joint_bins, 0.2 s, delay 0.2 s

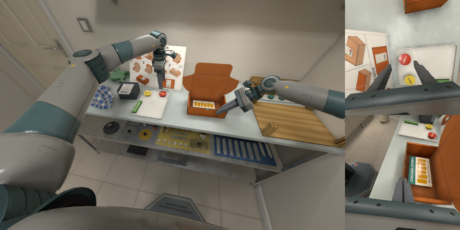R joints 87 49 -98 93 -56 55 -63, 632 -167 903, -2 66 -75, 100 3 0, 2. L joints 92 23 -88 60 -93 90 -51, 789 201 952, 7 1 -100, -100 -3 -7, 76. Torso joints 666. Base. Head 10 48. Camera 134 13 1389, 66 12 -75, 18 -98 0

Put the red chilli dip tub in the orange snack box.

128 128 128 128 128 128 128 0 122 128 127 127 125 122 128 152 128 128 128 128 128 128
